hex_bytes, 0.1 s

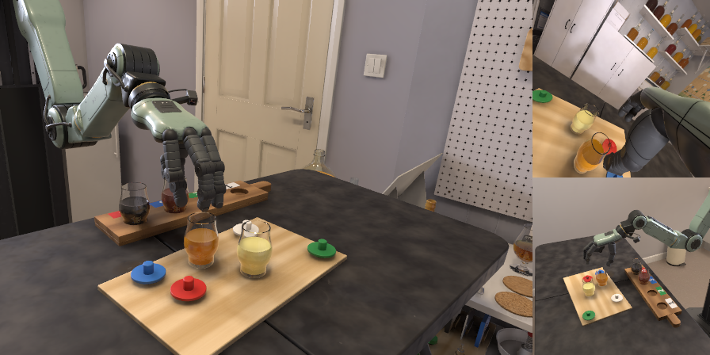R -94 229 555, 20 94 -27, 57 -34 -75, 81, tips 20 6 149, 30 106 150, 8 106 150, -13 48 79. Camera 1293, 2 32 95, 100 -7 0

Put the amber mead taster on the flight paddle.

7FE7EF7F980183276F4C2800800800800800800800800800800800800
